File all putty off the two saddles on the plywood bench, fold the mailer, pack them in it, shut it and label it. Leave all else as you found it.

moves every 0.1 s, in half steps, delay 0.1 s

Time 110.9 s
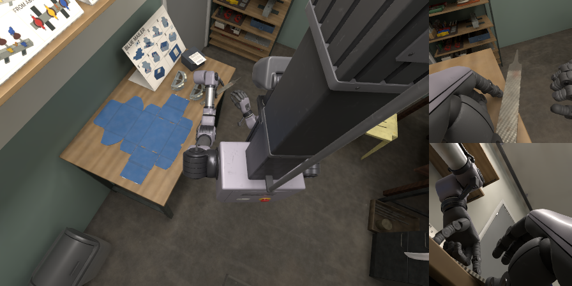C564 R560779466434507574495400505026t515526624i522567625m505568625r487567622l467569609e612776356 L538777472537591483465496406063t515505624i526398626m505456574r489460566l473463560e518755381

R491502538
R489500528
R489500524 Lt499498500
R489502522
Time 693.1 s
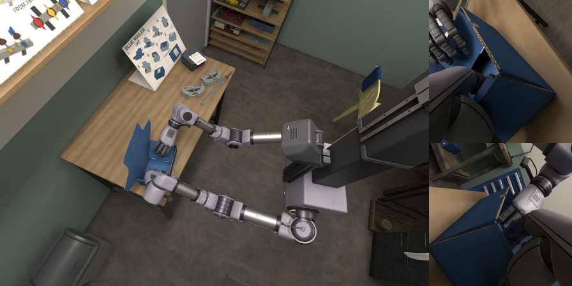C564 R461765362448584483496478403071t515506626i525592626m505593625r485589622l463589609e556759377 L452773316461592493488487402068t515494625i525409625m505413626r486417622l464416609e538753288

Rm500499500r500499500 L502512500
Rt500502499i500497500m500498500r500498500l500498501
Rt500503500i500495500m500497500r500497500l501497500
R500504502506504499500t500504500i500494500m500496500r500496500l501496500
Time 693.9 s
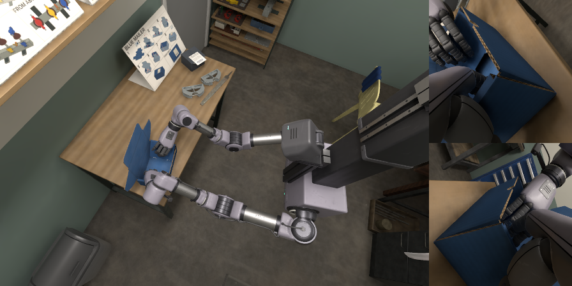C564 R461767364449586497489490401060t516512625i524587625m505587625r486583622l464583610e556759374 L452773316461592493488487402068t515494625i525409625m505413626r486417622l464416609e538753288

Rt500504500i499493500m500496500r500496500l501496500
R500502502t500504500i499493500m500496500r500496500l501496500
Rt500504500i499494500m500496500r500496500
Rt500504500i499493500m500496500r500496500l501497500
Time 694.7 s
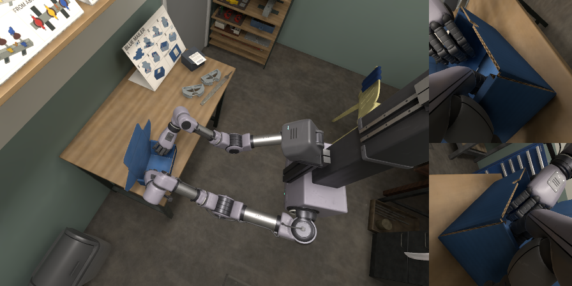C564 R461768365450587506484498401041t516522623i523579625m505578625r487574622l466574610e555759370 L452773316461592493488487402068t515494625i525409625m505413626r486417622l464416609e538753288

R503504508t499503500i499494500m500498500l500498500
Rt500504500i499493500m500498500r500498500l500498500
Rt500505500i499493500m500497500r500498500l500498500
Rt500505500i499493499m500497500r500497500l501497500
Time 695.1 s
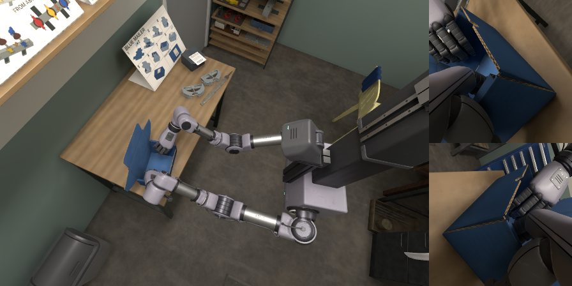C564 R461768366451587508483500401035t516525623i523575626m505575625r487571622l467572610e556759370 L452773316461592493488487402068t515494625i525409625m505413626r486417622l464416609e538753288

Rt500504500i499493499m500496500r500497500l501497500
Rt500504499i499492499m500496500r500497500l501496500
Rt500503499r500497500
Rt500503500i499492499m500497500r500497500l501497500
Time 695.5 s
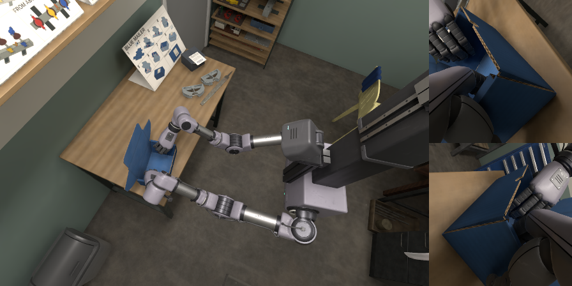C564 R461768366451587508483500401026t516531623i523572626m505571625r487567622l468568610e556759370 L452773316461592493488487402068t515494625i525409625m505413626r486417622l464416609e538753288

Rt500502500i499492499m500497500r500497500
Rt500502500i499492499m500497500l500498500
Rt500503499i499492498m500497499r500497499l500498500
Rt500502499
Rt500496501i500498499m500502500r500504500l499504500
Rt499487502i501506500m500508501r499506500l498510500
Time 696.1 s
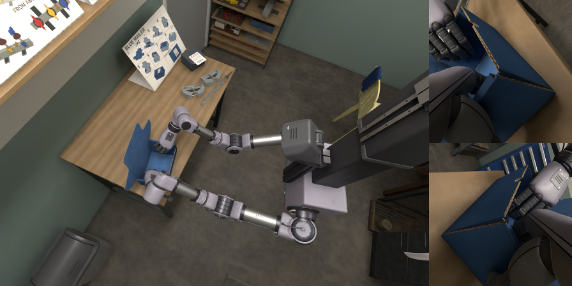C564 R461768366451587508483500401021t516533623i522569625m505568625r488564622l468564610e556759370 L452773317460592493488487402068t515494625i525408625m505413626r486417622l464416609e538753288

Rt499484502i501509500m500510501r499514500l497514500
Ri501508500m500508500
Rt500493500
Ri500502500
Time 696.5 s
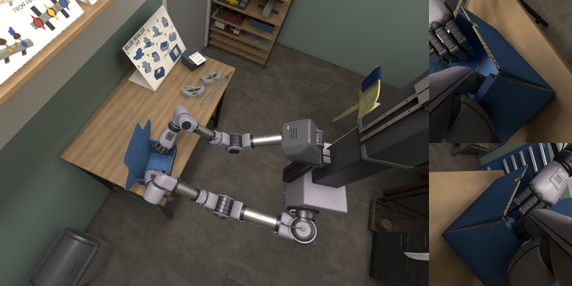C564 R461768367451587508483500401045t515518625i523579625m505577626r487577622l466577610e556759370 L452773317460592493488487402068t515494625i525409625m505413626r486417622l464416609e538753288

hold
R502506500
R502510500499500496500i500499500
R502514502499500492500i500498500
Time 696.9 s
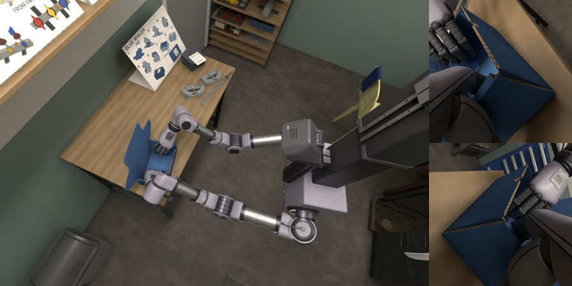C564 R461768367451587508483500401050t515515624i524581625m505578625r486579622l465579610e556759370 L452773317460592493488487402068t515494625i525408625m505413626r486417622l464416609e538753288

R501514504498500490500i500497500
R502514502498498490500
R502514502498498490500i500497500
R502512502501500492500i500497500
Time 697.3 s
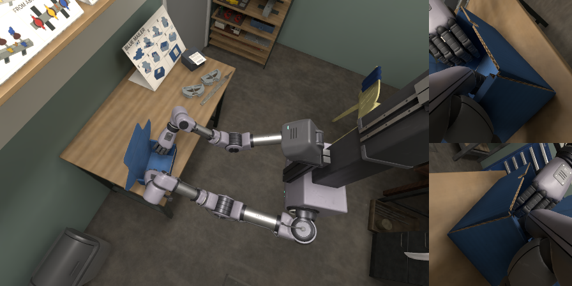C564 R461771367457590507483500401049t515515624i523580625m505579625r486579622l465579610e555757371 L452773317460592493488487402068t515494625i525408625m505413626r486417622l464416609e538753288

hold
hold
Rt500501500i500499500m500499500r500499500
Rt500505500m500496500r500495500l501497500
Ri500499500m500495500
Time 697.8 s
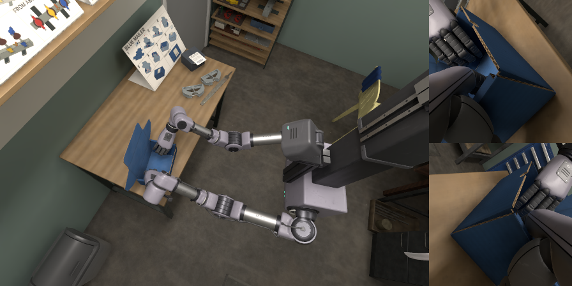C564 R461773367460591507483500401049t515515624i523579625m505578625r486579622l465579610e554756372 L452773317460592493488487402068t515494625i525408625m505413626r486417622l464416609e538753288

Rt500505500i500499500m500499500r500495500l501497500
Rt500504500i500499500m500501500r500495500l501497500
Rt500504500i500500499r500495500l501497500
Rt500504500i500500499r500499500l501497500
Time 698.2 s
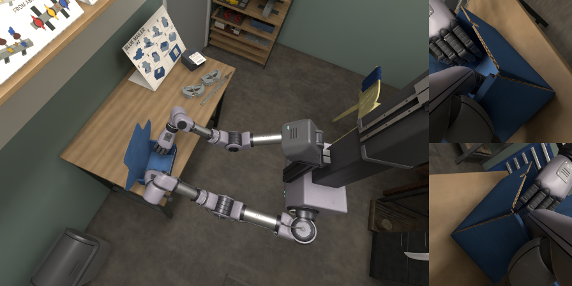C564 R461773367460591507484500401042t515521624i523579625m505577625r487573622l466575610e554756372 L452773317460592493488487402068t515494625i525408625m505413626r486417622l464416609e538753288

Rt500504500i500500501l501496500
Rt500504500i500501501r500500499l501496500
Rt500504500l501496500
Rt500504500l501495500
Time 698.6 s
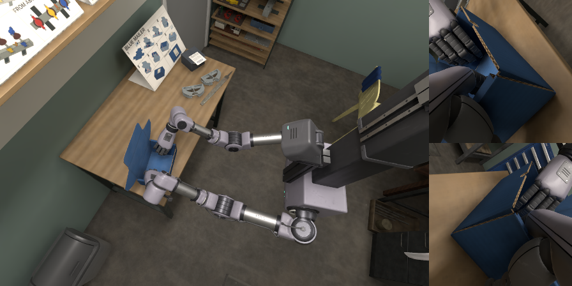C564 R461773367460591507484500401038t515526625i523580626m505578625r487573622l467570610e554756372 L452773317460592493488487402068t515494625i525408625m505413626r486417622l464416609e538753288

Rt500504500r500499500l501494500
Rt500504500r500500501l501494500
Rt500504500r500500501l500499499
Rt500503500r500501500l500500499
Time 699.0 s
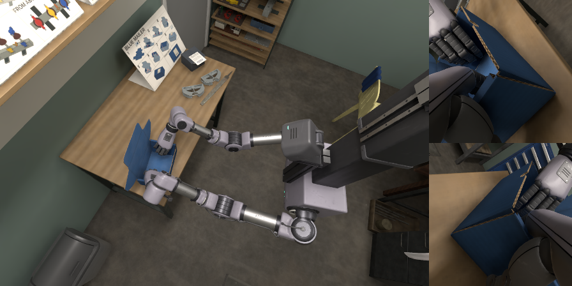C564 R461773367460591507484500401034t515530625i523580626m505578625r487574622l468566610e554756372 L452773317460592493488487402068t515494625i525408625m505413626r486417622l464416609e538753288

Rt500504500r500500499
Rt500504500
Rt500504500l500500501
Rt500504500
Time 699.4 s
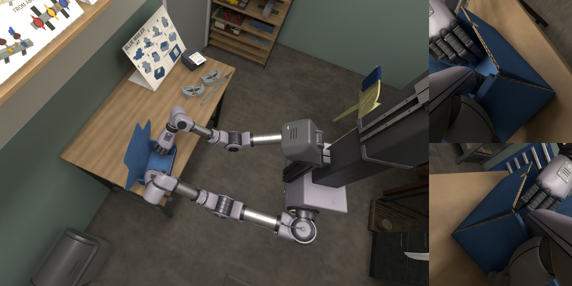C564 R461773367460591507484500401029t515535625i523580626m505578625r487574621l468567609e554756372 L452773317460592493488487402068t515494625i525408625m505413626r486417622l464416609e538753288

Rt500504499i500497500m500498500l499506500
Rt502519492i499488498m500493498r500498500
Rt504532483i498480496m500489497r500495499
Rt505536479i498477495m500488497r500494499
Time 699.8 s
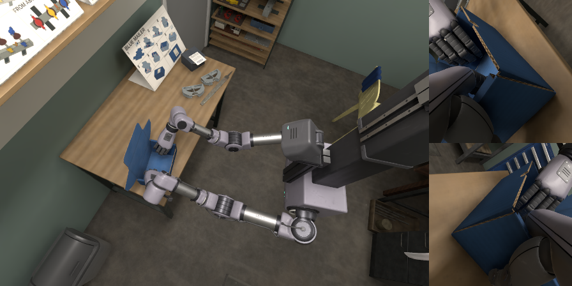C564 R461773367460591507483500401024t515538624i523578625m505577625r487574621l467572610e554756372 L452773317460592493488487402068t515494625i525408625m505413626r486417622l464416609e538753288

Rm500488497r500494499l500498500
Rt506533481m500490498r500494499l500498500
Rt506532482m500492498r500495499l500498500
Rr500495499l500498500
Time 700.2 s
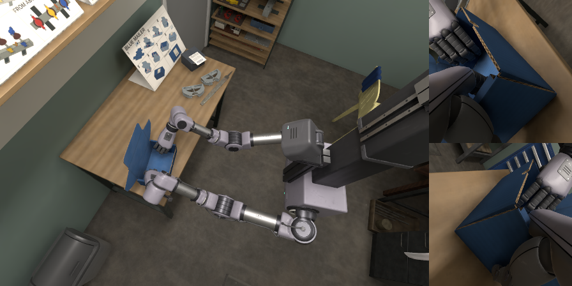C564 R461773368460591508483501401009t514544622i522568624m505569624r487568620l467571610e554756372 L452773317461592493488488402068t515494625i524410625m505413626r486417622l464416609e538753288

Rt506532481i499487496l500498500
Rr500496500l500498500
Rt507532481i499489497l500498500
Rr500496499l500498500
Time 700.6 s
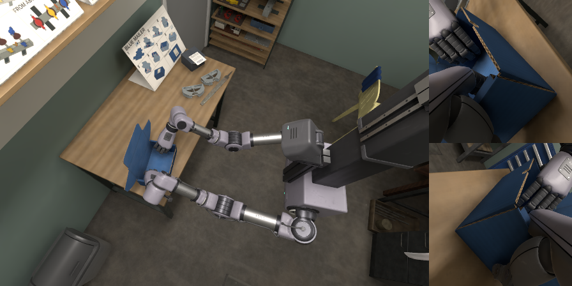C564 R461773368461592509482502402006t514545622i522566624m505567623r487566621l467569610e554755372 L452773316461592493488488402067t515494624i524410625m505413626r486417622l464416609e538753288

Rr500497499
hold
Rt507533481i499489497m500495499l500497500
hold
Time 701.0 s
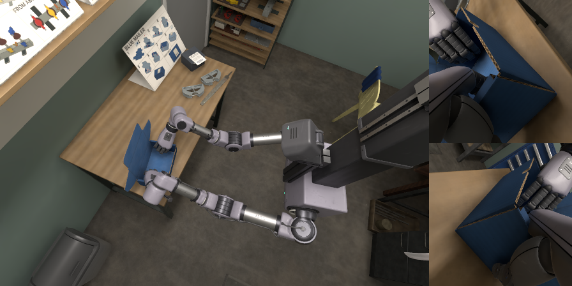C564 R461773368461591509482502402004t514546622i522565624m505566623r488566620l468568610e554755372 L452773316460592493488488402067t515494624i524410625m505413626r486417622l464416609e538753288

Rt507533480r500497500l500499500
R501498492m500495498l500502500
Rt507531481i499490496
R501498494492496501500t506524487i500494498m500497499l500501500
R501498496490494502500t505518491i500498499m500499499r500498500l500499500
R502500498490494502500t504515494i501501500m500501500r500499500
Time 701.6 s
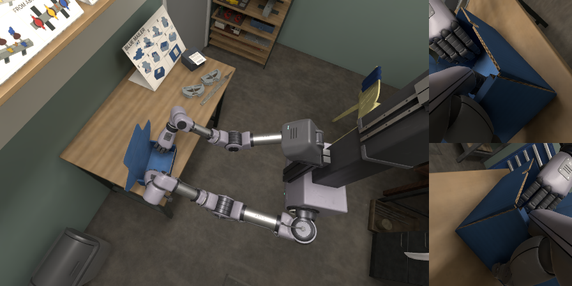C564 R461773368461592508483501402004t514546623i522565624m505565623r488565621l468568610e554755372 L452773316460592493488488402067t515494624i524410625m505413626r486417622l464416609e538753288

R502500500488494502500t503513495i501502500r500501500
R502502502488494502500t503511496i501503501l500501500
R503502504489494504500t502513495i500499500m500501501
R505506503t501512495i500499500
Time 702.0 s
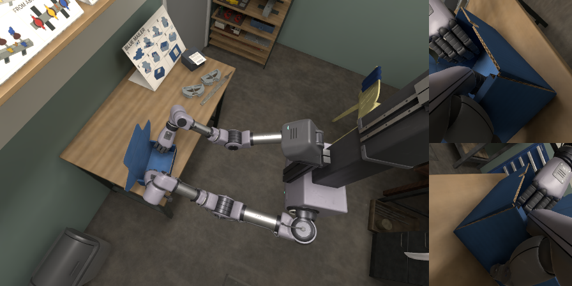C564 R461773368460591502485496401008t516543624i522567624m505566623r488566621l468567610e554755374 L452773316460592493488488402068t515494624i524410625m505413626r486417622l464416609e538753288

R505510503t501512496i500499500r500499500
R503512504496498501500t501511496i500501500m500501500
R505514503
R505516503t501510496
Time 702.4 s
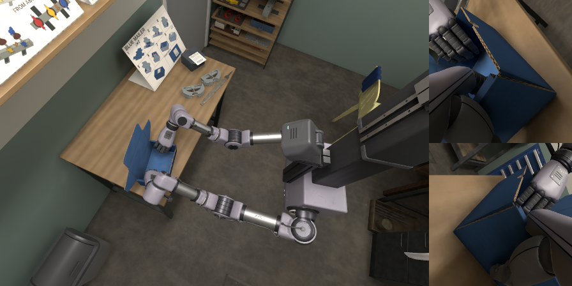C564 R461773368459591500486493401009t515543624i522566624m505567624r488565621l468568610e554756375 L452773316460592493488487402068t515494624i524410625m505413626r486417622l464416609e538753288

R505520503r500501500
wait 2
Rt501509496i500501500r500499500
Rt501508497i500502500m500501500r500499500
R505520503t501507498
R503522504t501506498i500502501r500501500
R503524506t501506498
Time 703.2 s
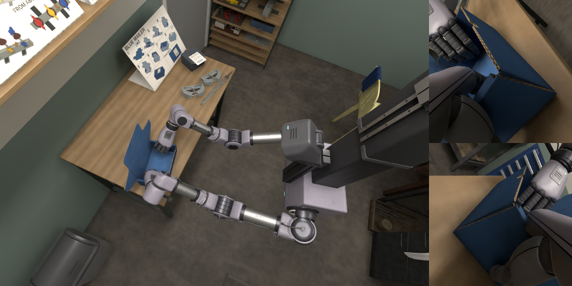C564 R461773368459591499486493401011t515542624i522568624m505569624r488565621l468568610e554756375 L452773316460592493488487402068t515494624i524410625m505413626r486417622l464416609e538753288

R505526505
Rt501506498m500501501
hold
Rt501505498
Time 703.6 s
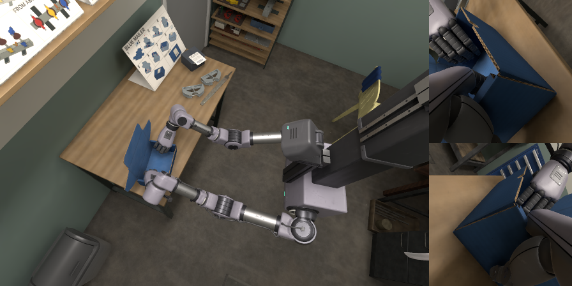C564 R461773368459591499486493401013t515542624i523570625m505569624r487566621l468568610e554756375 L452773316460592493488487402068t515494624i524410625m505413626r486417622l464416609e538753288

Ri500501500
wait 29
Rt500502499
Rt500492500m500501500r500503500l499502500
Rt500484501r500505500l499504500
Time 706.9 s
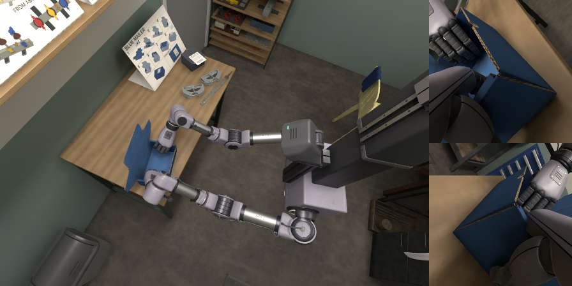C564 R461773367459591499486493401014t515541624i523571625m505570625r487566621l468568610e554756375 L452773316460592493488487402068t515494624i524410625m505413626r486417622l464416609e538753288

Rt500483500i500501500l499504500
Rt500488500m500501500
hold
hold
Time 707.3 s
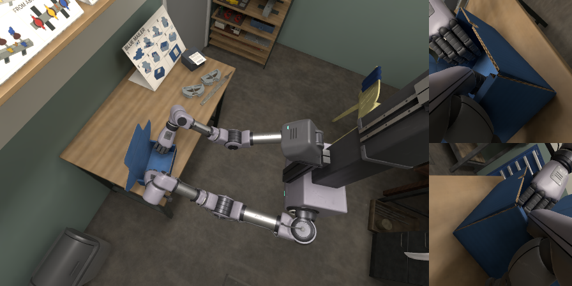C564 R461773367459591498486492401032t515524624i523571625m505571625r487571621l467572610e554756375 L452773316460592493488487402068t515494625i525409625m505413626r486417622l464416609e538753288

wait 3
R506518509
R505510507
R503504508
R503500506
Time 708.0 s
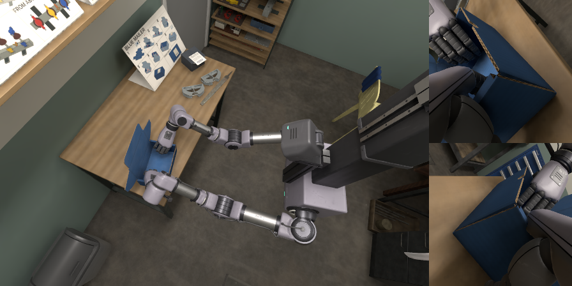C564 R461773367460591499486492401034t515522624i523572625m505571625r487571621l467572610e554756375 L452773316460592493488487402068t515494625i525409625m505413626r486417622l464416609e538753288

R503494504
R502488502
R502490500
hold
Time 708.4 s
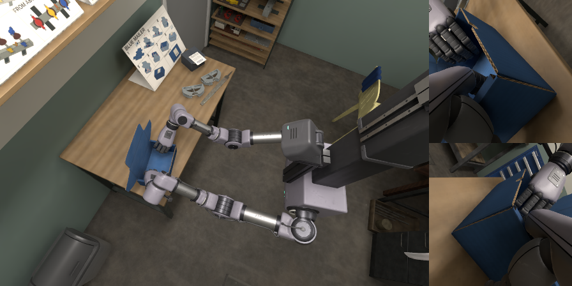C564 R461771368459591498487492401034t515522624i523572625m505571625r487571621l467572610e554755375 L452773316460592493488487402068t515494625i524410625m505413626r486417622l464416609e538753288

hold
hold
R502496502 L502506500
R502482502e500480500 L502494500e503484504
R500466500e500462500 L502474500e503466504
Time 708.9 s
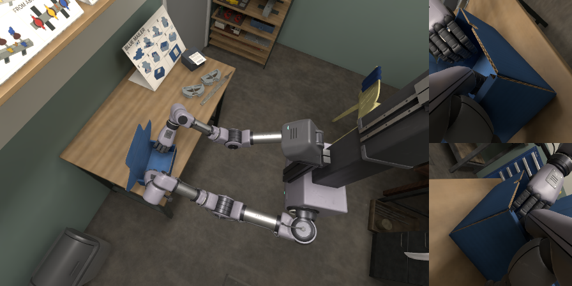C564 R461770367459591498487492401034t515522624i523572625m505571625r487571621l467572610e554755375 L452773316461592493488487402068t515494625i524409625m505413626r486417622l464416609e538753288

R498454500e500454500 L500456502t500501500i500502500m500499500r500495500l499496500e501454504
R498450500e498454500 L498448500t500504500i500498500m500496500r499491500l498492499e498452502
R500448500e498452500 L500448500e498452502
R500458500e500458500 L500458500e500456502
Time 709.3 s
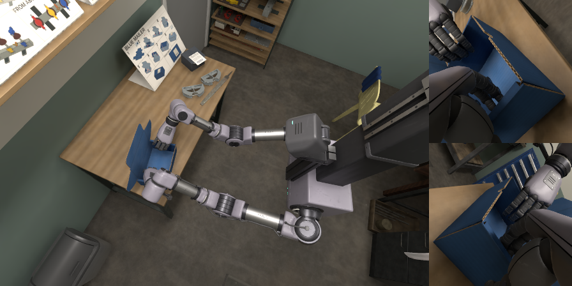C564 R461760367458591498487492401034t515522624i523572625m505571625r487571621l467572610e554745375 L452764316461592492488486402069t515495625i524411625m505411626r486412622l463411609e538744288

R502460500e500458500 L500458500r500499500e500456500
R500458500e500458500 L500456500t500501500m500499500e500456500
R500460500e500460500 L500460500e500460500
R500470500e502464500 L500470500e502464500
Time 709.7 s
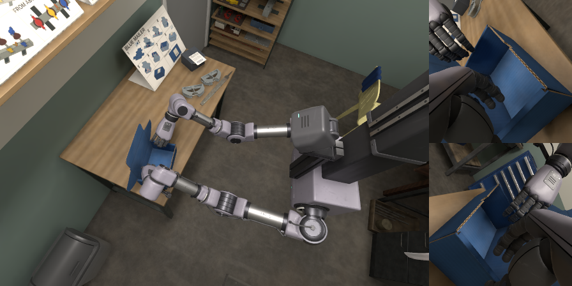C564 R462750367459591498487492401034t515522624i523572625m505571625r487571621l467572610e554736375 L452754316461592492488486402074t515498625i525408625m505409626r485408622l463410609e538734288

R500486500e502478500 L500486500e502478500
hold
hold
hold
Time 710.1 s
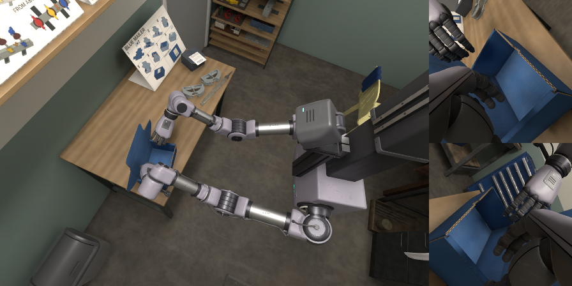C564 R461747367459591498487492401034t515522624i523572625m505571625r487571621l467572610e554731375 L452750316461592492488486402075t515498625i525408625m505408626r485408622l463410609e539729288

hold
R500500500
Lt500501500i500499501
Lt500504500i500495501m500497500r501511499l501502501
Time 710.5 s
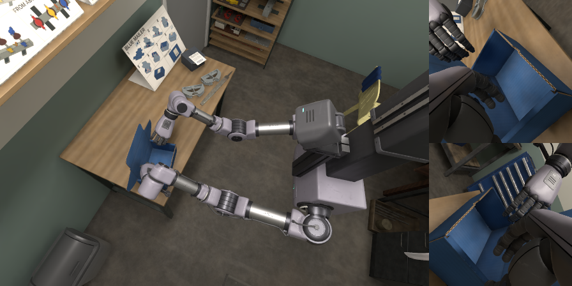C564 R461746367459591498487492401034t515522624i523572625m505571625r487571621l467572610e554731375 L452750316461592492488486402075t515498625i525408625m505408626r485408622l463410609e539729288

Lt500509500i501491500m500492500r503534488l505524501
Lt501512499m500488500r504549464l510548485
Li501492499m500489500r502537450l509547462
Lt500505499r501516460l504525452
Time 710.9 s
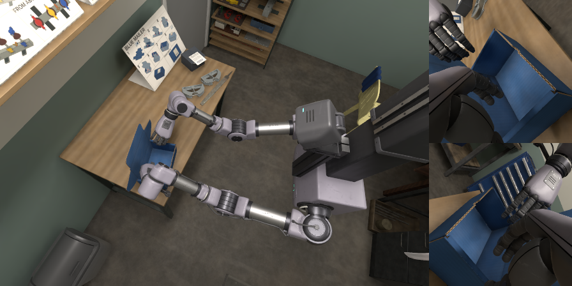C564 R462746367459591498487492401034t515522624i523572625m505571625r487571621l467572610e554731375 L452750316461592492488486402095t515509624i525399625m505398626r489453597l471449602e539729288

Li500496499
Lr500500493l500500488
Ll500500496
hold
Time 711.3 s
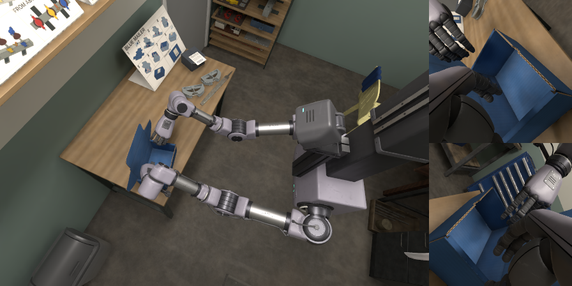C564 R462746367459591498487492401034t515522624i523572625m505571625r487571621l467572610e554731375 L452750316461592492488486402096t515512623i526394624m505394626r489460567l473463561e539729288

Rt500498501i500502501
Rt500491502i501511502m500506501r501494497l500498500
Rt500479502i502523502m500518502r502478484l503484494
Rt500472499i502525500m500528501r502469463l506468478
Rt500475497i502521497m500527499r501478456l506469460
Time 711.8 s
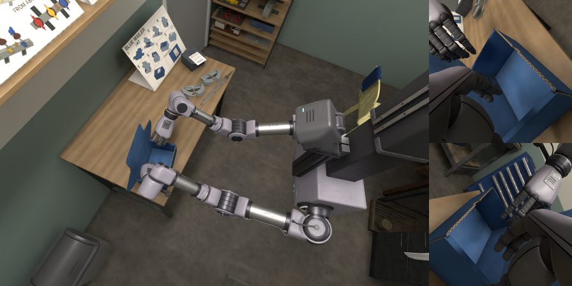C564 R462746367459591498487492401054t515512626i524584628m505579627r488562616l468567608e554731375 L452750316461592492488486402096t515512623i526394624m505394626r489460566l473463559e539729288

Ri501511497m500518498r500492468l503484461
Rr500500482l500498476
Rr500500492l500500491
Rr500500495l500500495
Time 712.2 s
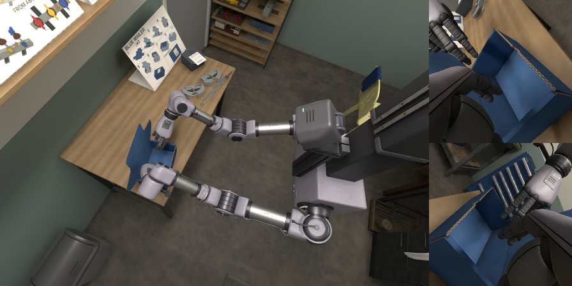C564 R462746367459591498487492401096t515488623i526604625m505606626r489540571l473537564e554731375 L452750316461592492488486402096t515512623i526394624m505394626r489460566l473463559e539729288

Rl500500497
hold
R502498500t500506502i500499501m500498500 L502498502t500494501i500504501m500501499
R510484498503502493500t500509502i500495501m500495500 L518486509500504498500t500491501i499507501m500505499
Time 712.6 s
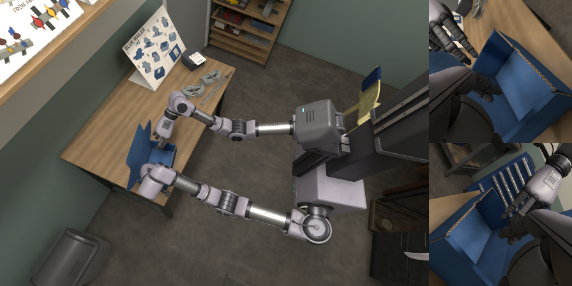C564 R462747367459591498487492401096t515488623i526605625m505607625r489540566l473537560e554731375 L452750316461592492488486402096t515512623i526394624m505394626r489460566l473463559e539729288

R522470496505504485500t500512501i499492501m500492500 L536472520501510496500t500489501i499510501m500508500
R526462495509504480500t500512500i499491500m500490500 L545464526503514495500t500489500i499510500m500510500
R526466495509504482500t500509500i499490500m500489500 L545466525505514493500t500489500i499510500m500510500
R515476495504502489500t500509500i499490500m500489500 L543466525505514493500t500489500i499510500m500510500
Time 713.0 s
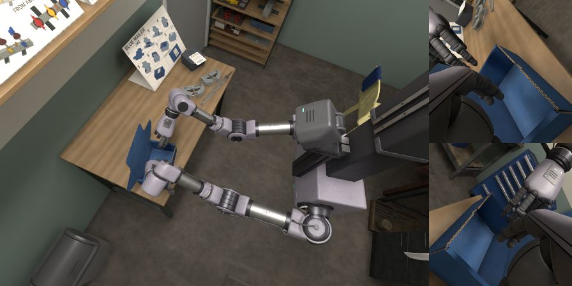C564 R466741367467594503484497401082t515501625i525596626m505598625r489540566l473537560e553728374 L459745320462592495481487403081t515500624i525405626m505402625r489460566l473463559e540730291

Rt500510500i499490500m500489500 L543466525503514493500t500489500i499510500m500511500
Rt500511500i499490500m500489500 L529478517t500489500i499510500m500511500
R500500502t500510500i499490500m500489500 Lt500489500i499511500m500511500
Rt500509500i499489500m500489500 Lt500490500i499511500m500511500
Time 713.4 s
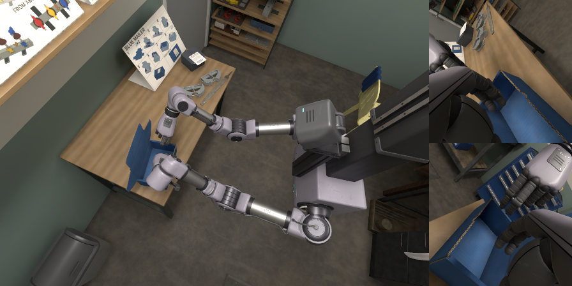C564 R468738367472596505483500401056t515512625i524583626m505584625r489540566l473537560e552725373 L467738325465594501473490404054t515486624i524418626m505416625r489460566l473463559e541731294

Rt500509500i499489500m500489500 Lt500491500i499511500m500511500
Rt500509500m500489500 Lt500493500i499506500m500511500
Rt500503500i499494500m500495500 Lt500498500i500505500m500505500
Rt500504500i500496500m500496500 L498498500i500501500
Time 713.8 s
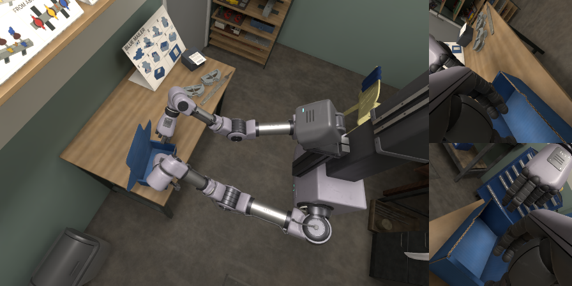C564 R468738367472596504483500401032t515524625i523570626m505570626r489540566l473537560e552725373 L467738325466594501473491404029t515475624i522431626m505430625r489460566l473463559e541730293

R500500498t501509498i500494499m500496499r500500499l500500499 L496496501t501492498i499507499m500504499r500500499l500500499
Rt500502500i500499500m500499500r500499500l500501500 Lt500499500i500501500m500502500r500500501l500499500
Rr500500501 Lt500494499i500504499m500503499r500500499
Rr500500501 Lt499503501i500497500m500499501r500500501l500500501
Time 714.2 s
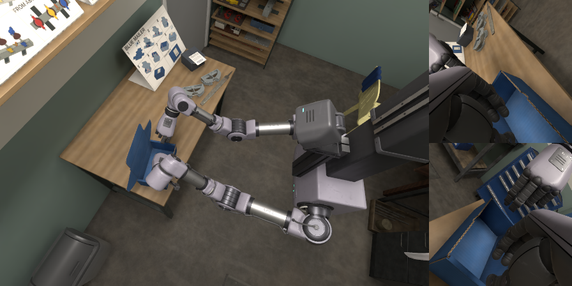C564 R468738366472596504483500401020t515531624i522565625m505565625r489540566l473537559e552725373 L467738325466594501473491404020t516470623i522436625m505434625r489460566l473462559e541730293

Li500498500
Lt500503501 B500500499
Rl500499500 B502499492
B506498481
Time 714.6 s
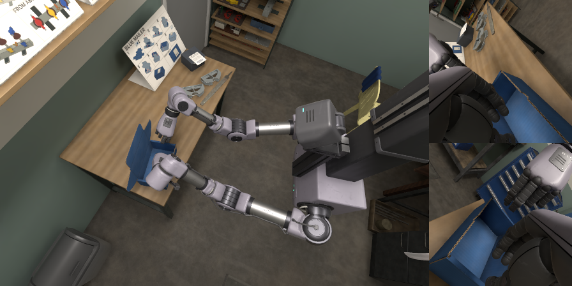C564 R468738367472596505483500401024t515527625i522566626m505567625r489540566l473538560e552725373 L467738326466594501472491404024t515473624i522434625m505433626r489460566l473462560e541730294

L499500504 B509497469
R497498505 B512495457
B514493448
B517492440
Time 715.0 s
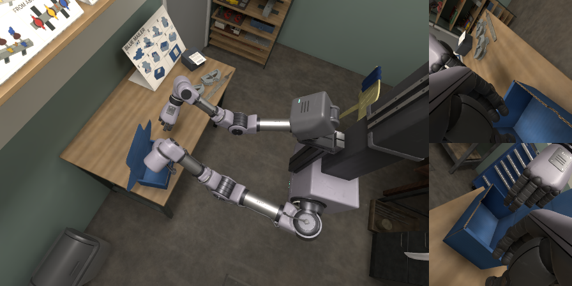C564 R471738387472596508473500404024t515527625i522566626m505567625r489540566l473537560e555725382 L465738346466594504462490408024t515473625i522434625m505433626r489460566l473462560e536730304

B519492433
B519491429
B520490424
B521490423
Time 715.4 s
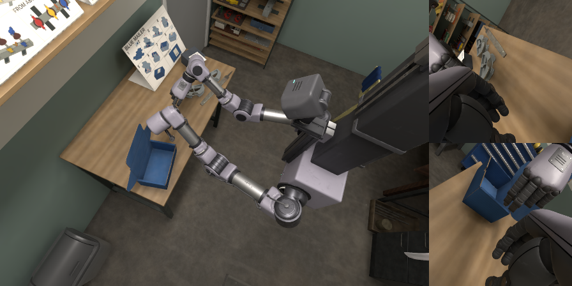C564 R482738425474596513453499412024t515527625i522566626m505567625r489540566l473537560e563725402 L468738386468594511444490418024t515473625i522434625m505433626r489460566l473462560e529729329

B521491425
B520491427
B518491432
B517492439
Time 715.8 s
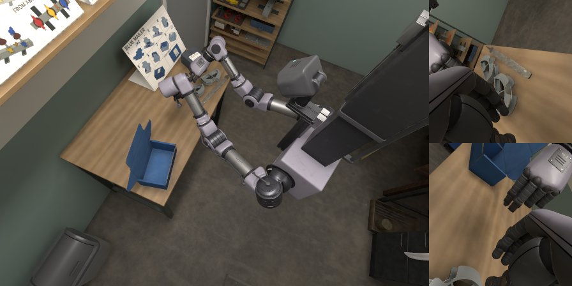C564 R504738463478596519434499425024t515527625i522566626m505567625r489540566l473537560e577725422 L481738429471594518426490433024t515473625i522434625m505433626r489460566l473462560e528729360

B515494446
B512495456
B509496466
B506497477
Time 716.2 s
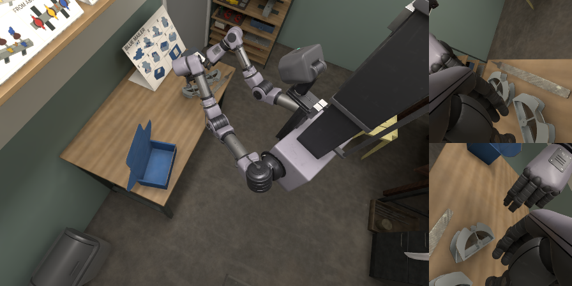C564 R523738486481596522423499436024t515527625i522566626m505567625r489540566l473537560e590725435 L496738455474594522417490445024t515473625i522434625m505433626r489460566l473462560e531729381

B503499489
hold
hold
hold
